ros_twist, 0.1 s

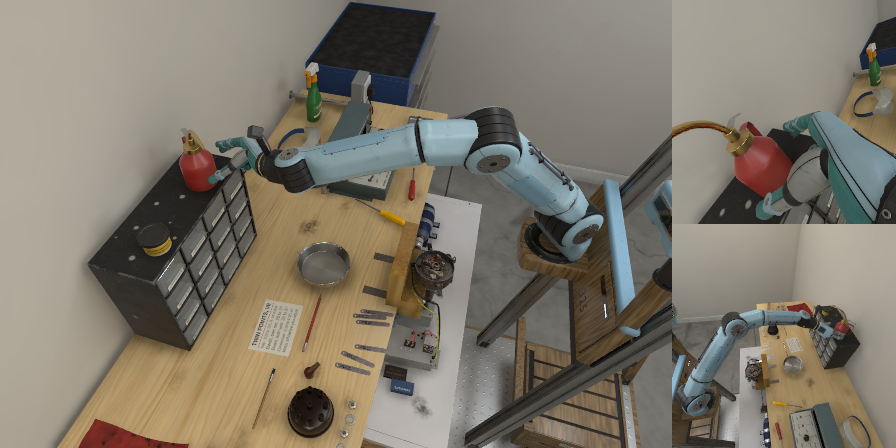R 1044 159 361, 86 28 -42, 31 -95 0, 96, tips 15 -11 123, 24 106 124, 6 106 125, -10 41 61, -21 39 56. Camera 533 839 1038, 21 -64 -74, -95 -31 -1

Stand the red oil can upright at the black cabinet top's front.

twist: {linear: {x: -0.140, y: -0.037, z: 0.040}, angular: {x: 0.00, y: 0.00, z: 0.00}}
gripper: {position: 0.096}
thumb: {thumb_x: 0.001, thumb_y: 0.010, thumb_z: 0.004}
index: {index_x: 0.000, index_y: 0.000, index_z: 0.000}
middle: {middle_x: 0.000, middle_y: 0.000, middle_z: 0.000}
ring: {ring_x: 0.000, ring_y: 0.000, ring_z: 0.000}
little: {little_x: -0.006, little_y: 0.010, little_z: 0.002}
